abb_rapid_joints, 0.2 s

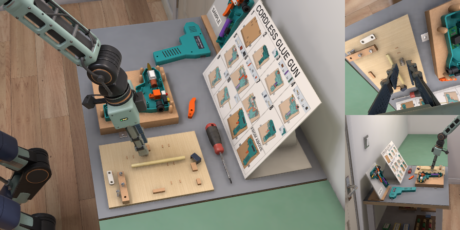R joints 50 24 25 116 -10 28 -14, 475 -213 879, 26 -3 -96, 11 99 0, 26. Torso joints 293. Base. Camera 338 -1027 1880, 17 66 -73, 97 -23 3
MoveAbsJ [50.3,23.9,25.3,116.4,-9.5,27.7,-13.7], vmax, fine, tool0;
g_MoveTo 26.0;
Set_torso [292.7];
Set_base [0.0,0.0,0.0];

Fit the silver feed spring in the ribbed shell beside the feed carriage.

MoveAbsJ [49.0,25.8,24.1,116.2,-10.6,26.0,-12.8], vmax, fine, tool0;
Set_base [0.1,0.1,0.0];
